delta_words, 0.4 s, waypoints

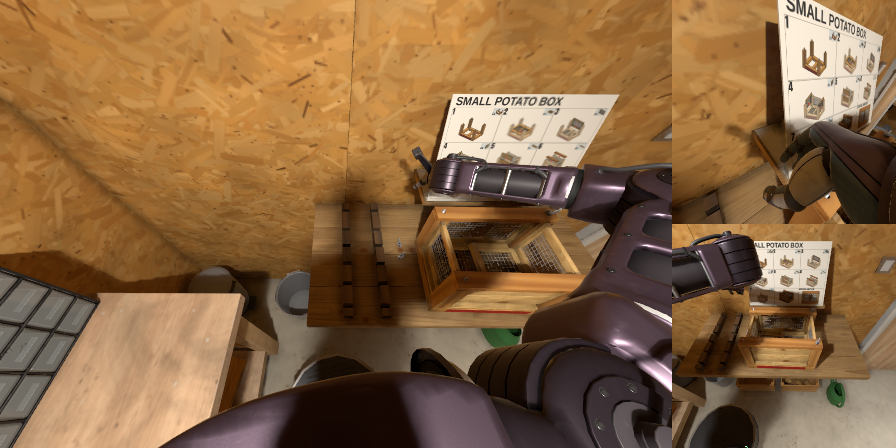R 249 456 470, -28 87 41, 83 1 56, 20, tips 13 17 105, 13 62 105, 5 36 62, -8 34 56, -18 33 50. Base. Head -11 54. Camera 754, 0 81 58, 100 0 0

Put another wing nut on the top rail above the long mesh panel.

R right 1 up 1 near 1 tipaway 0t500500500i500500500m500500500r500500500l499500500 B511520494
